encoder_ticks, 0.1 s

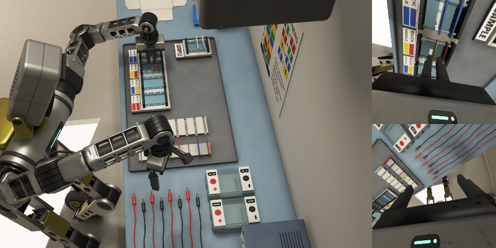R joints 137 1 -126 49 -35 100 -142, 490 -44 332, 0 0 -100, 0 -100 0, 110. L joints -46 65 69 107 -102 113 -74, 238 551 85, 0 0 -100, 92 39 0, 12. Torso joints 331. Base. Camera 748 -671 1559, -16 54 -83, 96 29 0
3605,2055,618,2611,1653,3187,435,110,1523,2787,2830,3267,893,3336,1210,12,331,0,0,2048

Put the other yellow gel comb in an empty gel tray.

3605,2054,618,2607,1654,3189,434,110,1505,2845,2861,3305,961,3357,1306,12,330,0,0,2048
